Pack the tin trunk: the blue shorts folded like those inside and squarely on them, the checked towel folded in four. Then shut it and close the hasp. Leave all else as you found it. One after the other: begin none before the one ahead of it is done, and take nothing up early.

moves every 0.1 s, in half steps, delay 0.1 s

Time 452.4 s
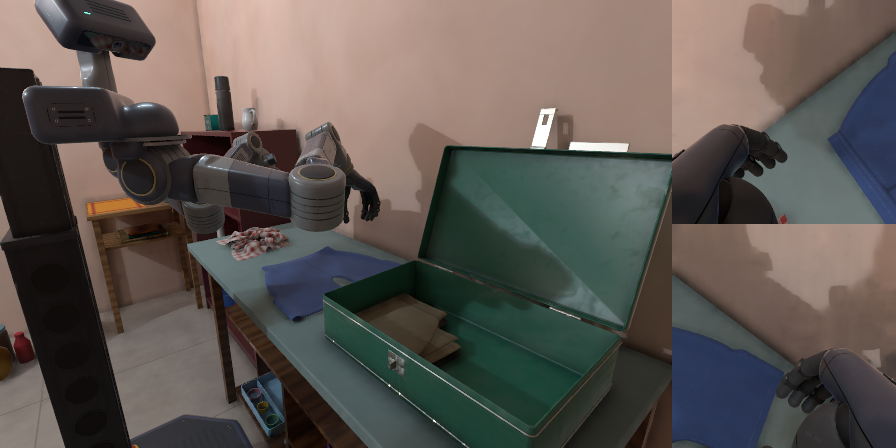C516 R513569491497600498581504559047t515516624i521578625m504577625r487578622l472580609e490534400 L457572545499600500420499441075t515497625i521408626m504405625r488408622l472406607e414554466

R549546527e501520524 L543542506t500498500i500504500m500505500
R549546527e502514526 L545540505t500496500m500505500r500504500l500505501
R549544527 L545540505i500503500m500505500r500503500
R549546527 L544540503t500497500i500504500m500505500r500505500l500504500
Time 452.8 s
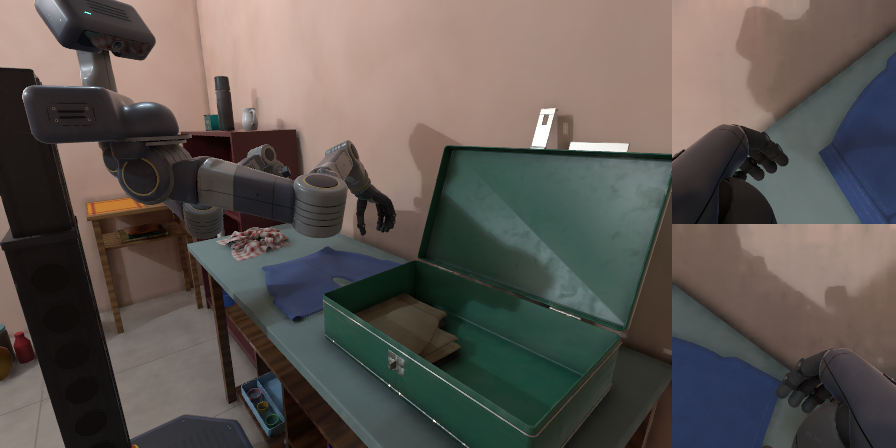C516 R525579497498600498581503559047t515516624i521578625m504577625r487578622l472580609e490538405 L468582546500600500419500441068t515495625i521412626m504411625r488412621l472412609e414557468

R549546527501500497500 L542540504t500497500i500504500m500505500
R549546527503500496500 L543540506t500497500i500504500m500505500r500505500l500504500
R549546527 L545540505t500497500i500504500m500504500e508502516
R549544527 L545540505t500497500i500504500m500505500r500505500l500504500e509500518
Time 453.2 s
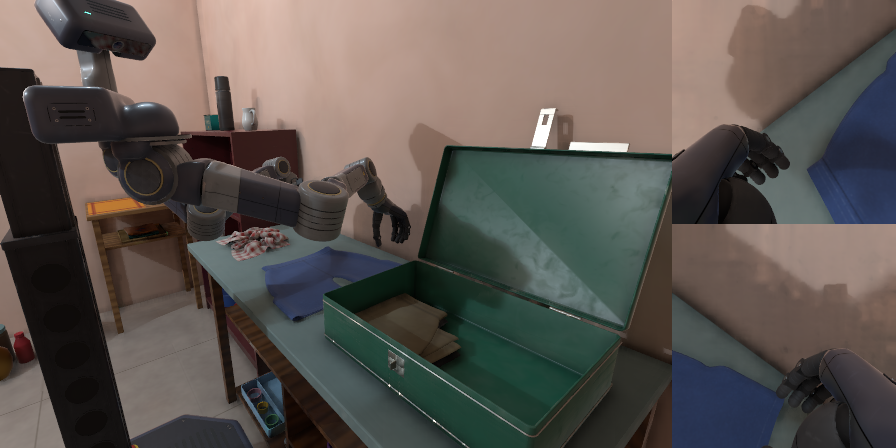C516 R536590503499600499581502559047t515516624i521578625m504577625r487578622l472580609e489542414 L478591547500600500419500441059t515491625i521417626m504418625r488418622l472416609e415558471

R549544527 L544540503t500496500i500505500l500503500e509502522
R549542527503502496500 L542540504t500496500
R531528518 L526526503t500496500
R508510507 L507508501t500497500i500503500m500502500
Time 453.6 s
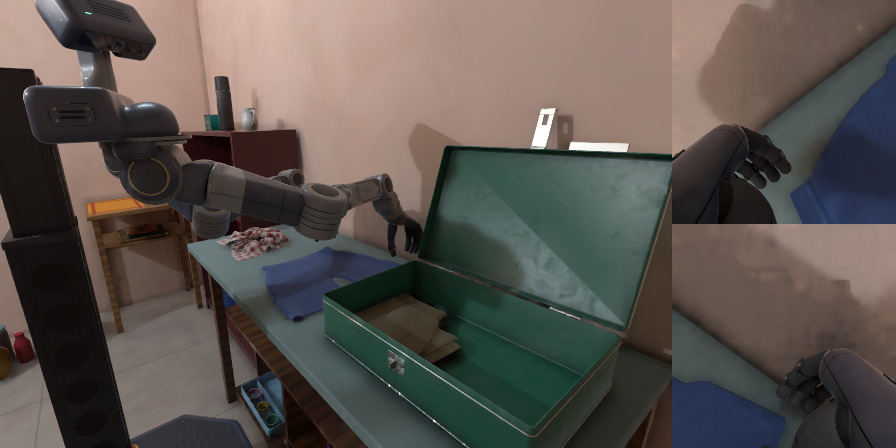C516 R547600508499600500581501558047t515516624i521578625m504577625r487578622l472580609e488545424 L488600548500600500419500441050t515487625i521422626m504422626r488422622l472419609e416559476

Lt500492499i500505499m500503499
Lt500499500i500499500m499500500
Li500498500m500499500
R498498501
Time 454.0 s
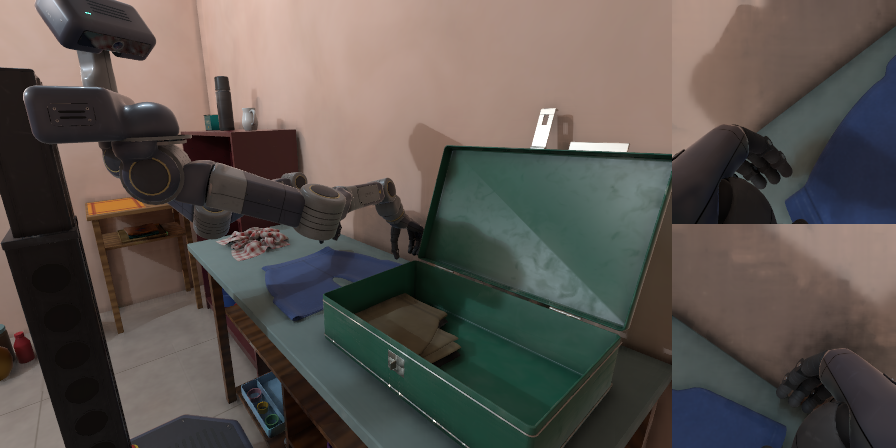C516 R547601509500600500581500558047t515516624i521578625m504577625r487578622l472580609e488545424 L488600547500600500419500441044t515482624i521424625m504423625r488422622l472420609e416559475

Lm500499500
L496498502
hold
L496498502
hold
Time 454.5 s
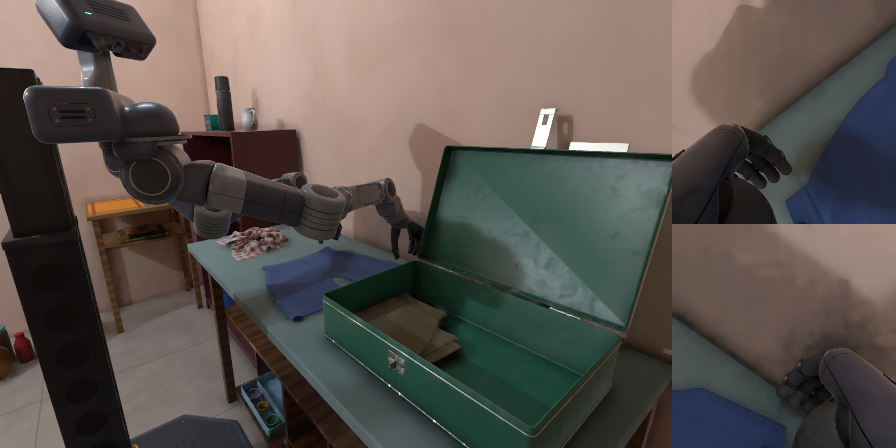C516 R548601509500600500581500558047t515516624i521578625m504577625r487578622l472580609e488545424 L488600548500600500419500441047t515484625i521423625m504422625r488422622l472420609e416559475

hold
R494514496t500501500r500496500l500496500 L497516499t500499500r500503500l500504500
R491532491t500506500i500498500m500499500 L495532498t500492499i500504500m500502500
R492536493t500503500i500497500m500497500l501498500e496512500 L496536500t500496500i500503500m500503500
R495530498t500504500m500499500 L497530499t500492499i500504500
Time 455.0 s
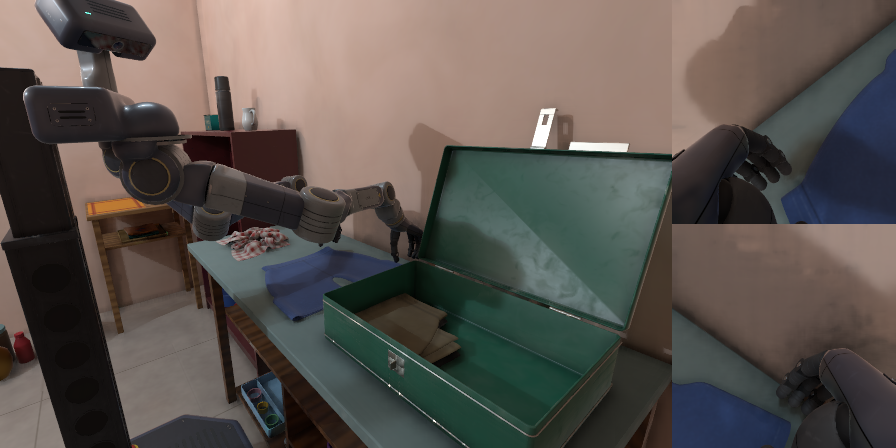C516 R547605508500600500581500558043t515519624i521577625m504577625r487575622l472577609e487547423 L488605548500600500419500441041t515480624i521425625m504423625r488424622l472423609e415562476

R496522500t500510499i500494500m500497500 L498524501t501485497i500508499m500505499
R496518500t500502500i500499500m500499500l500499500 L498518501t500502500i501500500m500501500
R498512501t500497500 L497512499i500497500
R498508501 L497508499
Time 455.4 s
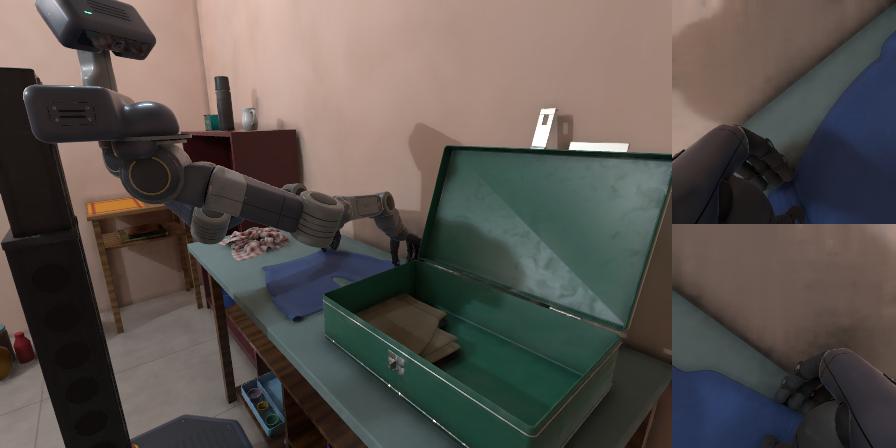C516 R547611508500600500581500558036t515523624i521574625m504574625r487575622l473577609e487549424 L488610548500600500419500441035t516477624i521427625m504426625r488425622l472423609e413563477

L497504499
Rt500497500
Rt500496501 Lt500503500
hold
Rt500499501i500498500m500498500r500498500l500498500 Lt500502500r500503500l500503500
Rt500506499i500497500r500495500l500495500 Lt500495500i500503500m500501500r500506500l500506500
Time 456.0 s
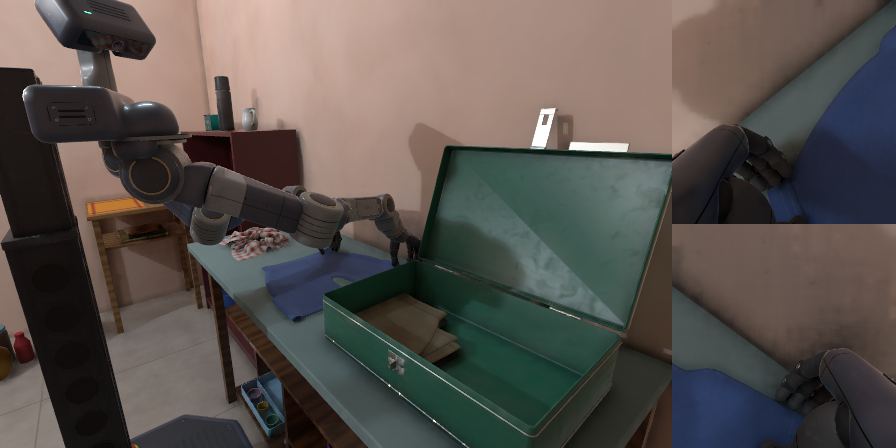C516 R547611508500600500581500558038t515521624i521574625m504574625r487574622l473576609e487549424 L488611548500600500419500441038t515479624i521426625m504426625r488425622l472424609e413564477

R495500498t501514497i499493499m500496499r500495500l500495500 L496500500t501488498i500506499m500503499
Rt501517496i499491498m500495499r500496500l500496500 Lt501482496i500509498m500505499
Rt501510498i500494499r500497500l500497500 Lt501487497i500507499m500505499r500503500l500502500
Rt500501500i500498500r500496500l500497500 Lt500497500i500503500m500503500r500503500l500503500
